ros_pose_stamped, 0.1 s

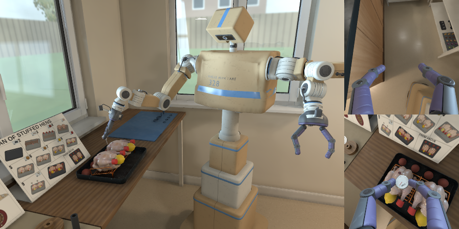R 586 -415 196, 45 -22 -87, -61 -78 -12, 25, tips 0 -20 145, 0 21 146. L 359 462 263, 52 18 -84, 33 -95 0, 75, tips 0 46 146, 0 -46 147. Base. Camera 1226 518 659, -75 -58 -32, -61 79 -3
right_pose: {position: {x: 0.5863, y: -0.4154, z: 0.1963}, orientation: {x: 0.909, y: -0.328, z: 0.256, w: 0.028}}
right_gripper: {position: 0.0245}
right_thumb: {thumb_x: 0.0000, thumb_y: -0.0201, thumb_z: 0.1452}
right_index: {index_x: 0.0000, index_y: 0.0210, index_z: 0.1460}
left_pose: {position: {x: 0.3595, y: 0.4622, z: 0.2628}, orientation: {x: -0.945, y: -0.158, z: -0.282, w: 0.048}}
left_gripper: {position: 0.0753}
left_thumb: {thumb_x: 0.0000, thumb_y: 0.0463, thumb_z: 0.1463}
left_index: {index_x: 0.0000, index_y: -0.0457, index_z: 0.1467}
base: {forward: 0.0000, left: 0.0000, turn_left: 0.000}

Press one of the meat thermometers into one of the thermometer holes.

right_pose: {position: {x: 0.5863, y: -0.4157, z: 0.1963}, orientation: {x: 0.909, y: -0.327, z: 0.256, w: 0.027}}
right_gripper: {position: 0.0096}
right_thumb: {thumb_x: 0.0000, thumb_y: 0.0022, thumb_z: 0.1348}
right_index: {index_x: 0.0000, index_y: -0.0108, index_z: 0.1304}
left_pose: {position: {x: 0.3597, y: 0.4619, z: 0.2629}, orientation: {x: -0.945, y: -0.158, z: -0.282, w: 0.048}}
left_gripper: {position: 0.0756}
left_index: {index_x: 0.0000, index_y: -0.0461, index_z: 0.1462}
base: {forward: -0.0016, left: 0.0009, turn_left: 0.031}
